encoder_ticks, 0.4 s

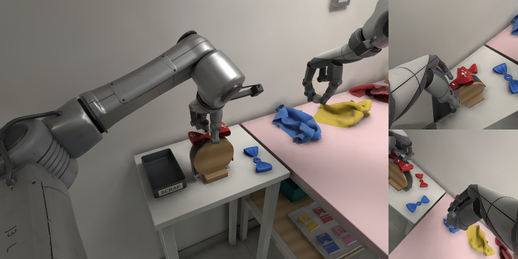R joints 129 107 -116 123 -91 60 -142, 495 -369 219, 0 0 -100, 100 5 0, 13, tips 16 36 134, 25 64 136, 7 65 136, -11 46 62. L joints 86 28 -59 96 -125 92 -109, 599 -95 144, 0 0 -100, -99 16 0, 19, tips 16 -26 123, 17 -76 123, 7 -47 80, -11 -43 72. Torso joints 575. Base. Camera 145 166 520, 75 -36 -56, -48 -88 -7
3512,3262,725,3442,1008,2729,433,13,16,36,134,25,64,136,7,65,136,-11,46,62,3029,2368,1382,3143,626,3095,806,19,16,-26,123,17,-76,123,7,-47,80,-11,-43,72,575,0,0,2048

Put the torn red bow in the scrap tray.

3512,3261,725,3442,1008,2729,433,0,16,43,132,25,61,135,7,61,134,-11,46,63,3030,2368,1382,3142,626,3095,805,8,17,-35,123,18,-68,123,7,-47,81,-11,-43,72,575,0,0,2048
